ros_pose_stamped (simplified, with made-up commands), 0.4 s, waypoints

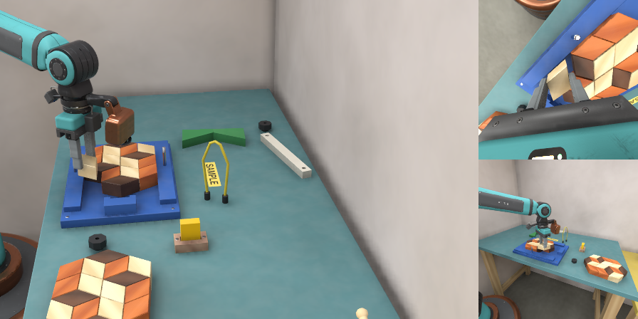R 341 -382 99, 0 -1 -100, 72 69 0, 41. Base. Camera 111 -1746 757, 37 82 -44, 91 -41 0
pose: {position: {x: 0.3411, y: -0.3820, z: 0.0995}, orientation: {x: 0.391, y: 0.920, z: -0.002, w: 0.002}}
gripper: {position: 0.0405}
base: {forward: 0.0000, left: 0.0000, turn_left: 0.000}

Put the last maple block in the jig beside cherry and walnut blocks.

pose: {position: {x: 0.3397, y: -0.3807, z: 0.0899}, orientation: {x: 0.388, y: 0.922, z: -0.001, w: 0.002}}
gripper: {position: 0.0295}
base: {forward: -0.0001, left: 0.0001, turn_left: 0.000}
